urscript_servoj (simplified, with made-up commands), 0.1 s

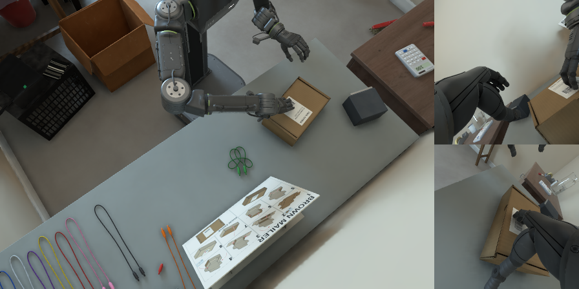R joints 89 46 -96 93 109 -56 -39, 527 -134 854, -1 -8 -100, 18 98 -8, 81, tips 12 -31 89, 18 110 90, 3 111 90, -11 111 87, -26 105 70. L joints 14 12 -43 141 -36 -77 36, 466 57 952, 74 -2 -67, -67 2 -74, 52, tips 12 -7 104, 18 -71 106, 3 -71 105, -11 -72 102, -23 -74 92. Torso joints 621. Base. Camera 719 -668 1939, -22 25 -94, 72 69 1
right: servoj([1.5513, 0.8003, -1.6762, 1.6271, 1.8938, -0.9812, -0.6816])
right: rq_move(0)
right: set_thumb([0.012, -0.031, 0.089])
right: set_index([0.018, 0.110, 0.090])
right: set_middle([0.003, 0.111, 0.090])
right: set_ring([-0.011, 0.111, 0.087])
right: set_little([-0.026, 0.105, 0.070])
left: servoj([0.2524, 0.2138, -0.7455, 2.4637, -0.6225, -1.3393, 0.6240])
left: rq_move(90)
left: set_thumb([0.012, -0.007, 0.104])
left: set_index([0.018, -0.071, 0.106])
left: set_middle([0.003, -0.071, 0.105])
left: set_ring([-0.011, -0.072, 0.102])
left: set_little([-0.023, -0.074, 0.092])
set_torso([0.621])
set_base([0.000, 0.000, 0.0000])

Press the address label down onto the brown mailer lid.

right: servoj([1.5504, 0.7956, -1.6796, 1.6218, 1.8921, -0.9865, -0.6819])
right: set_thumb([0.013, -0.031, 0.090])
right: set_middle([0.003, 0.110, 0.091])
right: set_little([-0.026, 0.106, 0.070])
left: servoj([0.2547, 0.2132, -0.7458, 2.4615, -0.6252, -1.3429, 0.6240])
left: rq_move(89)
left: set_thumb([0.012, -0.006, 0.104])
left: set_index([0.018, -0.072, 0.106])
left: set_little([-0.023, -0.073, 0.092])
set_base([0.000, 0.000, 0.0005])
